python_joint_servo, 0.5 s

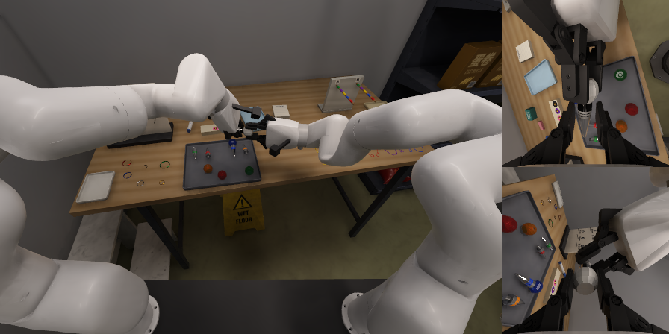R joints 40 11 -29 125 108 77 140, 547 -11 180, 18 98 -4, 9 2 100, 33. L joints 3 -2 25 115 10 41 -80, 548 43 195, 35 -30 -89, -90 15 -40, 30. Camera -24 -1 644, 66 0 -75, -1 -100 0
right.servo_j([0.698, 0.196, -0.508, 2.174, 1.877, 1.344, 2.447])
right.gripper.move(0.033)
left.servo_j([0.054, -0.041, 0.443, 2.004, 0.176, 0.716, -1.388])
left.gripper.move(0.030)

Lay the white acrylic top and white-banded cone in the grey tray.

right.servo_j([0.697, 0.196, -0.508, 2.174, 1.878, 1.345, 2.446])
right.gripper.move(0.000)
left.servo_j([0.065, -0.027, 0.475, 1.976, -0.042, 0.744, -1.188])
